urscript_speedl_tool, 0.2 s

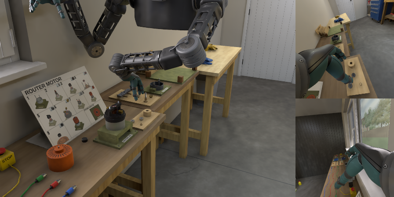R -405 123 1182, 22 62 -75, -74 -39 -54, 96, tips 15 -12 123, 21 106 124, 4 106 125, -13 107 122. L -50 545 1297, 23 97 -8, -28 -2 -96, 68, tips 16 -4 126, 23 -89 126, 6 -87 125, -10 -40 66. Base. Camera 1548, 0 40 92, 100 1 0

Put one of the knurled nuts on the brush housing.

speedl(in_tool([0.000, 0.000, 0.000, 0.00, 0.00, 0.00]), a=5) # right
rq_move(0) # right
set_thumb([0.000, 0.000, 0.000]) # right
set_index([0.000, 0.000, 0.000]) # right
set_middle([0.000, 0.000, 0.000]) # right
set_ring([0.000, 0.000, 0.000]) # right
speedl(in_tool([-0.027, 0.013, 0.042, 0.15, -0.11, -0.65]), a=5) # left
rq_move(106) # left
set_thumb([-0.004, -0.032, 0.002]) # left
set_index([0.000, 0.031, 0.000]) # left
set_middle([0.000, 0.038, 0.000]) # left
set_ring([0.000, 0.000, 0.000]) # left
set_base([0.000, 0.000, 0.00])
